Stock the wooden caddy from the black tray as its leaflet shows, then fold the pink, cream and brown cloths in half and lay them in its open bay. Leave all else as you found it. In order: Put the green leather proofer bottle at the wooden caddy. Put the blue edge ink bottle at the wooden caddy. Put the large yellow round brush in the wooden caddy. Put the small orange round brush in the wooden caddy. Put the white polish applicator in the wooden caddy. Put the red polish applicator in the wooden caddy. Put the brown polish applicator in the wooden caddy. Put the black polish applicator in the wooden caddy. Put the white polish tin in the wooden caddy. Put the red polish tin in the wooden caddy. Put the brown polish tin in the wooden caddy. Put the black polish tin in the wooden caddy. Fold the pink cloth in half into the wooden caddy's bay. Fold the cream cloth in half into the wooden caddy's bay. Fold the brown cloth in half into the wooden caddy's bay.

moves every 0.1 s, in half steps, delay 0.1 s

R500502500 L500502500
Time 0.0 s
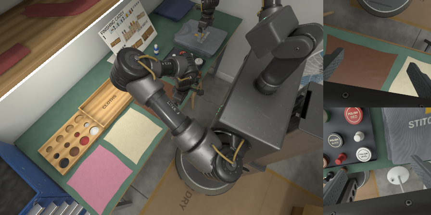C563 R556693471500600500552500586110e610594464 L516702355500600500448500414110e471601328

E491498
E467494
E435487
E402481
E378477
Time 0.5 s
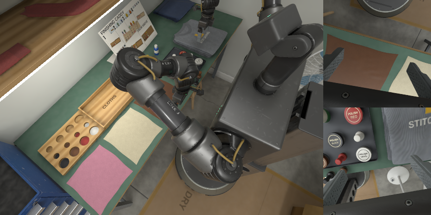C563 R557694471500600500552500586110e610594464 L516702355500600500448500414110e471601328

E367475
E370475
E389478
E420484
hold
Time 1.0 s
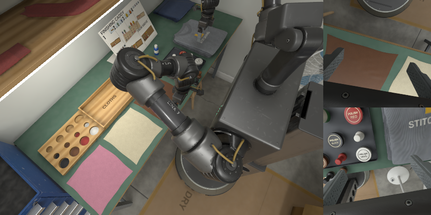C563 R557694471500600500552500586110e610594464 L516702355500600500448500414110e471601328

hold
hold
hold
hold
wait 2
B503500500
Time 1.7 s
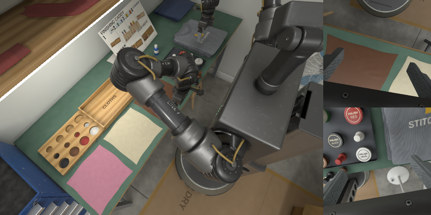C563 R557693471500600500552500586110e610594464 L516702355500600500448500414110e471601328

B513500500
B527500500
B541500500
B550500500
B552500499
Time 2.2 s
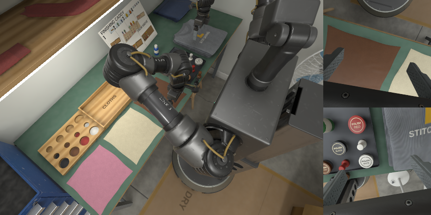C563 R545693478500600500552500586110e596594472 L505702362500600501448500414110e457601337

B548500499
B539500500
B523500501
hold
hold
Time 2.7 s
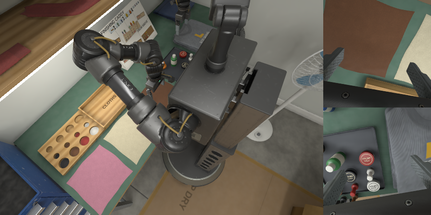C563 R524694489502600500551500586110e587594480 L483703374502600500449501414110e445599347

hold
hold
hold
hold
hold
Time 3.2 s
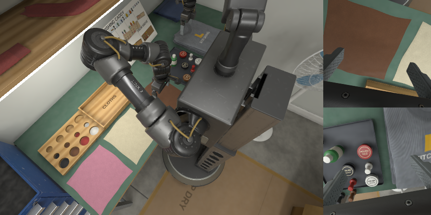C563 R530693486499600500552500586110e586594480 L489702371499600501448500415110e445600346

hold
hold
hold
hold
R494504499 B500500499
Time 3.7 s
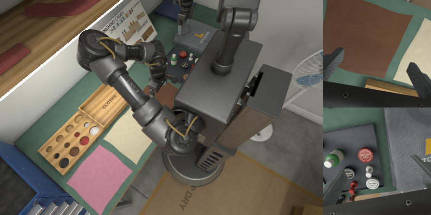C563 R529693488500600500552500586110e585594480 L488702372500600501448500414110e444600346

B501500493
B501500483
B500500471
R510498498 B499500462
B500500453
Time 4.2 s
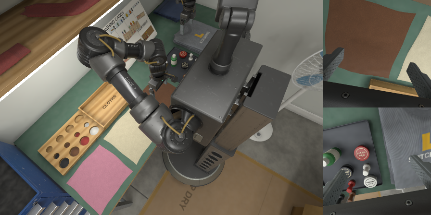C563 R537694489500600500557500582110e596594478 L490703377500600500443500418110e446600355

L502502500 B500500444
R504502499 B500500437
B500500432
R507500497 B500500426
L505500497 B500500425
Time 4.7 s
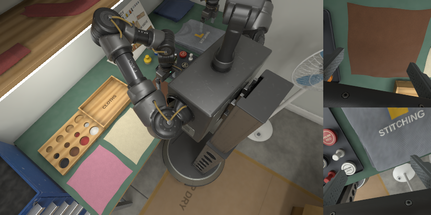C563 R575694489500600500574500567110e631594463 L502703391500600500426500433110e454600380

B500500421
B499500418
B498500419
B500499424
B501499427
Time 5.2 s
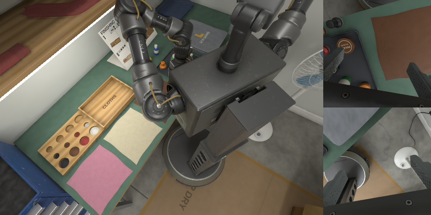C563 R620693475500600500591500542110e665595437 L522702403500600501409501458110e472601408

B501499432
B500500440
B499500447
R497500498 B499500454
L500502500 B500500462
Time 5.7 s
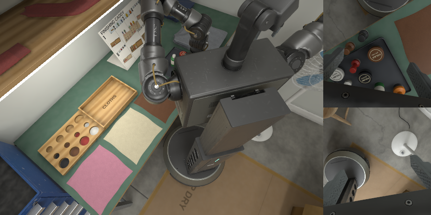C563 R652693456500600500598500519110e685594410 L539702410500600500402500481110e491601425

B501500472
B501500481
R501500498
R498500499
L499502497
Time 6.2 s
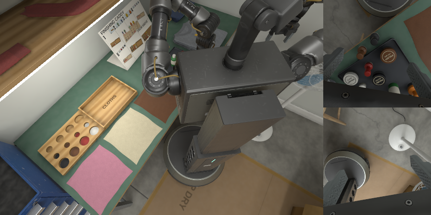C563 R662694449500600500599500512110e689594402 L546703411500600500401500488110e497601429

hold
hold
hold
hold
hold
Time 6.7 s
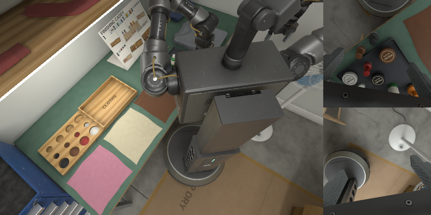C563 R660693450500600500599500512110e690595402 L544703411501600500401501488110e498601429

hold
hold
hold
R514504491 L513500493
R510504494 E510500
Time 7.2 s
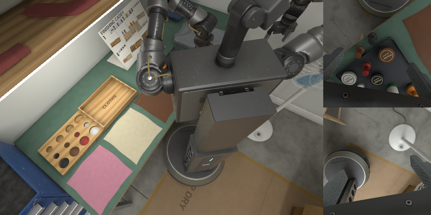C563 R660694450500600500599500512110e692596400 L544703411501600500401501488110e502601428

L504500497 E529500
E555500
E583500
E609500
E632500
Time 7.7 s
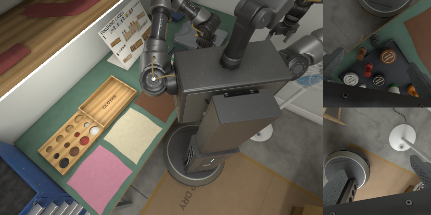C563 R662694449500600500599500512110e691595401 L546702410500600500401500488110e499601429

R496500501 E650500
E662500
E669500
E671500
E665500
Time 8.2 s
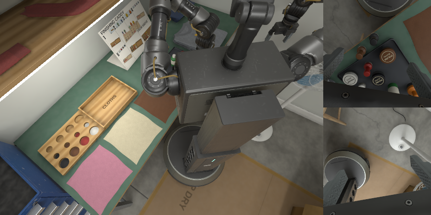C563 R661694450500600500599500512110e689595403 L545703411501600500401501488110e497601429

E655500
E639500
E617500
E592500
E563500
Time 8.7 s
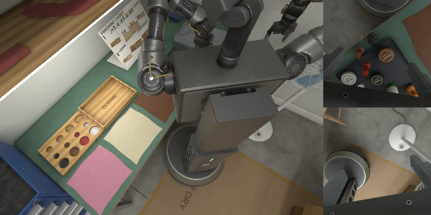C563 R659693450501600500599499512110e692596400 L543703411501600500401501488110e501601428

E535500
hold
hold
hold
hold
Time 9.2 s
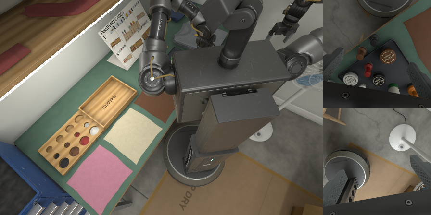C563 R661694449500600500599500512110e691596400 L546702410500600500401500488110e501601428

hold
hold
L492502506500496500500
L491502511500492500497
L488500518500486500500
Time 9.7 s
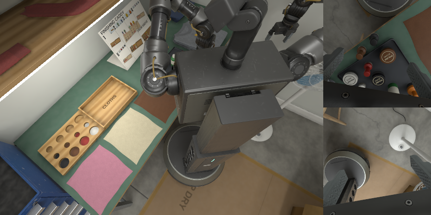C563 R661694450500600500599500512110e690595402 L545703411500600500401500487110e497601429

L486498522500482500493
L483498529500476500500
L479498534500472500497
L479496536501470502500
L478494539501468502496
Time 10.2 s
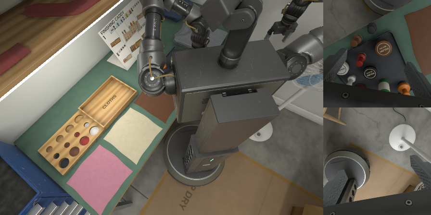C563 R659694450500600500599500512110e691596400 L538702419501600500405501468100e491601429

L480494541501466502500
L478494542501464502496
L473496543500464500500
L469496546500464500496
L465496548500466500500
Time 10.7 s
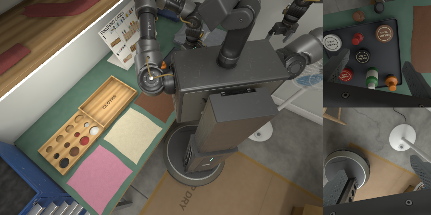C563 R661694449500600500599500512110e692596400 L532701430500600500419500441088e481601429

L467496547500466500496
L469496546500466500500
L472496544500466500496e443504491
L475496541501466502500
L467496544500464500497
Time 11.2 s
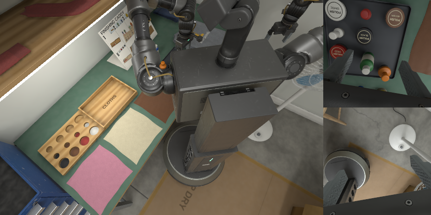C563 R661694450500600500599500512110e692597399 L524699442500600500440500420080e473602428

L463496545500466500500
L464498547500466500496
L464502547500466500500
L462502543500468500500
L461502539502474499500
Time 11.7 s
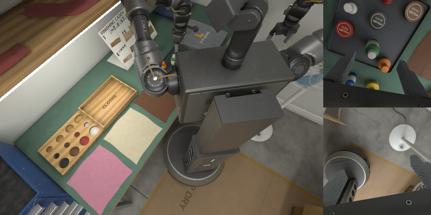C563 R663694449499600500599501512110e690595402 L517698453499600500466499406073e466604428

L465502534501478497497
L472504526499482498500
L476506519499488498500
R487496502 L480506509
L481508504501496497500
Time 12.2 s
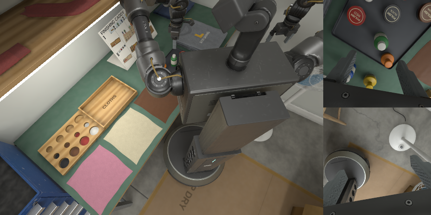C563 R663694449499600500599501512110e689594403 L513697459499600500480500402070e464605427

hold
hold
hold
R484500501 L481512501
R484512501e499514498 L481524501e502512499
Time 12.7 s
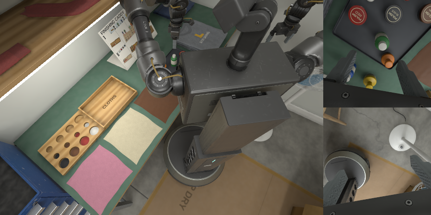C563 R663695449499600500599501512110e689594403 L513697459500600500481500402070e463605427

R484530501e501532497 L481542501e502530499
R487546502e501546497 L483558504e503544501
R487500506 L487508506499500498500
hold
hold
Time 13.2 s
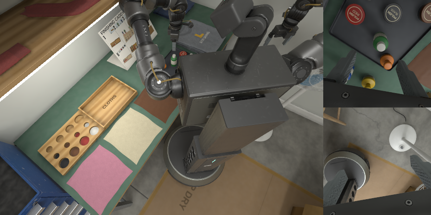C563 R662697449499600500599501512110e689598403 L513700458500600500481500402070e464608427

hold
hold
L490508507499500498500
Le505486497
Le510476493
hold
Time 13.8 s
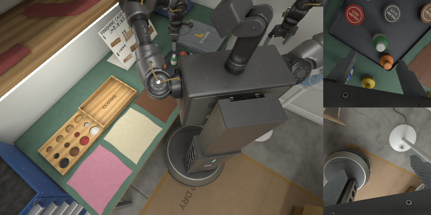C563 R662697448499600500599500512110e689597404 L513700457500600500480500402070e464607427

hold
L502508499
L514508488
L524510479
L532512476
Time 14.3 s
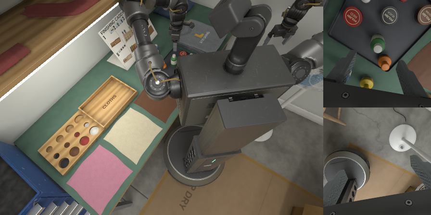C563 R661697448500600501599500512110e689597404 L515699454501600501481501402070e465607427

L538510474
L499504506
hold
L498504501
hold
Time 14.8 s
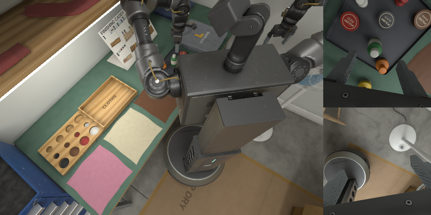C563 R661697449500600500599500512110e689597404 L517700454500600500480500402070e466607428

R498502504 L497504502
L498504501
L519504504
R497502502 L545504505
L566502508
L576498504
L563496496
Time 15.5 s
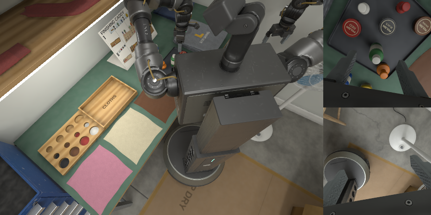C563 R658697451501600499599499512110e690598402 L524701456501600499481499402070e478607430

L544494489
hold
R516502491 L514496495
hold
hold
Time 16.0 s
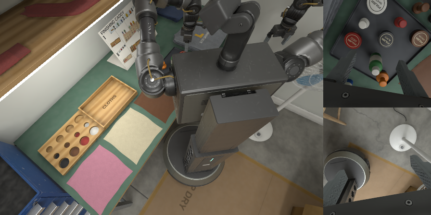C563 R662698449499600500599501512110e692599400 L532700455500600500480500402070e482607430

R492500506 L488506504
hold
R489500502 L494506502
R486500497 L500506500
R483500492 L505506497
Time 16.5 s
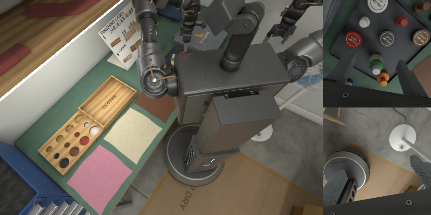C563 R658697450501600500599499512110e690598403 L529701456501600499481500402070e480608430

R482502488 L510506493
R477502484 L514508493
R470502482 L514510493
R458500485 L508516494
R443498488 L499520498
